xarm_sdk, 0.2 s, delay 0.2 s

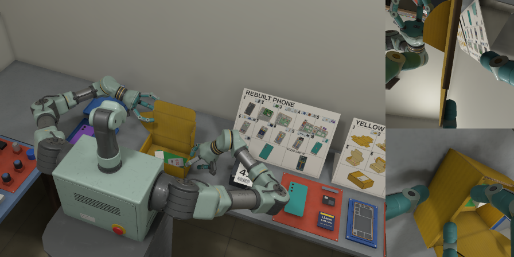R 443 -129 875, 0 58 -81, -1 81 58, 52, tips 0 -34 146, 29 18 147, -29 17 147. L 545 86 1002, 1 -97 -26, 74 18 -65, 73, tips 0 46 146, 38 -22 146, -38 -22 146. Base. Camera -597 -425 2151, 68 20 -71, 34 -94 6
right.set_servo_cartesian([443.2, -128.9, 874.7, 144.3, 0.3, -179.3])
right.set_gripper_position(312)
right.move_thumb(0.0, -34.2, 146.2)
right.move_index(29.2, 17.7, 146.6)
right.move_middle(-29.0, 17.4, 146.8)
left.set_servo_cartesian([545.2, 85.6, 1001.9, -111.8, 45.6, 164.7])
left.set_gripper_position(439)
left.move_thumb(0.0, 46.0, 146.4)
left.move_index(38.2, -22.1, 146.0)
left.move_middle(-38.0, -22.2, 146.1)
base.move(0.0, 0.0, 0.0)

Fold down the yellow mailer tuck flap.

right.set_servo_cartesian([442.1, -128.1, 867.8, 145.0, 0.1, -179.2])
right.set_gripper_position(306)
right.move_index(31.0, 13.2, 147.4)
right.move_middle(-29.3, 13.8, 147.5)
left.set_servo_cartesian([536.7, 84.3, 1008.9, -120.3, 59.1, 153.6])
left.set_gripper_position(397)
left.move_thumb(0.0, 41.0, 147.2)
left.move_index(34.7, -19.7, 146.9)
left.move_middle(-35.4, -20.6, 146.9)
